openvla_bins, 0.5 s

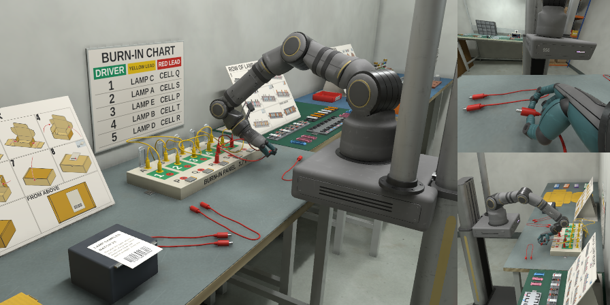R 132 9 1415, 51 66 55, 44 34 -83, 2, tips 13 27 91, 21 47 92, 5 37 54. Base. Camera 499, 2 -95 -32

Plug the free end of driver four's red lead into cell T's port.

128 126 127 128 128 128 2 128 128 128 128 128 128 128 128 127 128 128 128
